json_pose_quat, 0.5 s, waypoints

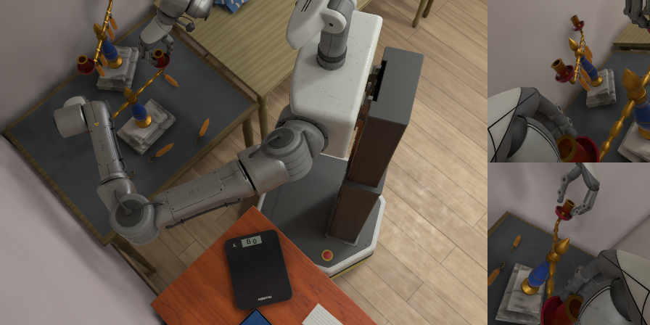R 602 -89 290, -1 -2 -100, 70 71 -2, 37, tips 14 24 134, 25 77 136, 6 77 135, -11 78 131. L 724 189 295, -1 1 -100, -67 75 1, 38, tips 14 -24 134, 25 -78 135, 6 -78 135, -11 -78 132. Base. Camera -29 705 1702, 17 -34 -92, -95 -31 -7
{"right": {"position": [0.602, -0.089, 0.290], "rotation": [0.001, -0.380, -0.925, 0.010], "gripper": 0.037, "thumb": [0.014, 0.024, 0.134], "index": [0.025, 0.077, 0.136], "middle": [0.006, 0.077, 0.135], "ring": [-0.011, 0.078, 0.131]}, "left": {"position": [0.724, 0.189, 0.295], "rotation": [0.001, 0.357, -0.934, -0.006], "gripper": 0.038, "thumb": [0.014, -0.024, 0.134], "index": [0.025, -0.078, 0.135], "middle": [0.006, -0.078, 0.135], "ring": [-0.011, -0.078, 0.132]}, "base": [0.000, 0.000, 0.000]}

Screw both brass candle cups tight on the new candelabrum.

{"right": {"position": [0.606, -0.089, 0.293], "rotation": [-0.001, -0.023, -1.000, 0.004], "gripper": 0.027, "thumb": [0.015, 0.029, 0.134], "index": [0.025, 0.071, 0.136], "middle": [0.006, 0.072, 0.135], "ring": [-0.011, 0.073, 0.131]}, "left": {"position": [0.724, 0.188, 0.295], "rotation": [0.000, 0.591, -0.807, 0.002], "gripper": 0.027, "thumb": [0.015, -0.030, 0.134], "index": [0.025, -0.070, 0.135], "middle": [0.006, -0.072, 0.135], "ring": [-0.011, -0.072, 0.132]}}
